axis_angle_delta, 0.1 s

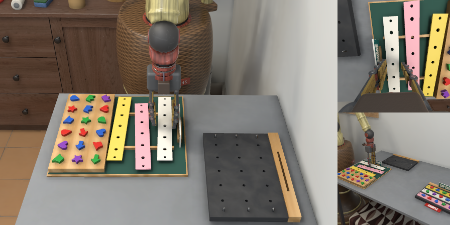R 488 -179 46, 0 0 -100, -35 -94 0, 46. Base. Camera 1393 -511 871, -72 28 -64, 35 94 1

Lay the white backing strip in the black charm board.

position: 0.1 0.2 -1.0; rotation: 0.28 0.96 0.06 0.1
base: 0.0 0.0 0.0
